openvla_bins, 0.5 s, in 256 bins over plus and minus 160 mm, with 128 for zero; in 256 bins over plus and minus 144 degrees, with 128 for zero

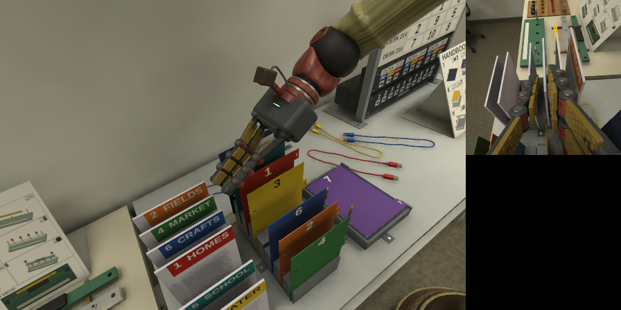R -8 46 416, -63 77 8, -50 -49 71, 12. Base. Camera 630, -15 -74 -65

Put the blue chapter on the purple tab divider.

108 173 145 129 127 128 23 128 128 128
